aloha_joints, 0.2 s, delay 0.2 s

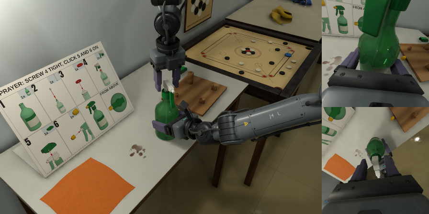R joints 79 -3 -103 66 -74 -5 59, 479 52 222, 0 0 -100, -98 -18 0, 50. L joints 22 29 -69 65 -3 23 -150, 481 45 69, 47 -81 -34, -87 -50 0, 82. Torso joints 598. Base. Camera 643 749 705, -16 -76 -63, -98 20 0
[0.390, 0.506, -1.204, 1.136, -0.061, 0.395, -2.612, 0.87, 1.377, -0.054, -1.801, 1.156, -1.292, -0.092, 1.035, 0.53, 0.598, 0.000, 0.000, 0.000]

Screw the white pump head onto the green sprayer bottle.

[0.391, 0.506, -1.204, 1.135, -0.063, 0.396, -2.610, 0.82, 1.439, -0.051, -1.851, 1.205, -1.268, -0.029, 0.667, 0.53, 0.598, 0.000, 0.000, 0.000]
